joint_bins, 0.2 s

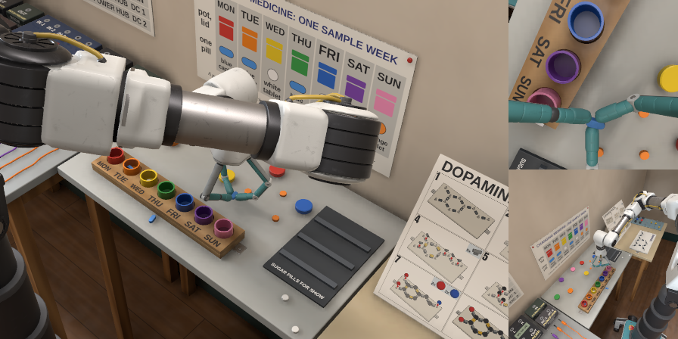R joints 68 56 -106 120 60 -68 82, 433 -229 836, 0 0 -100, 99 -17 0, 9, tips 0 -9 165, 8 5 166, -12 6 167. Torso joints 489. Base. Camera -352 -718 1805, 64 36 -68, 51 -86 2

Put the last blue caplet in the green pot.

126 107 130 126 126 120 145 0 128 128 128 128 128 128 128 128 128 128 128 128 128
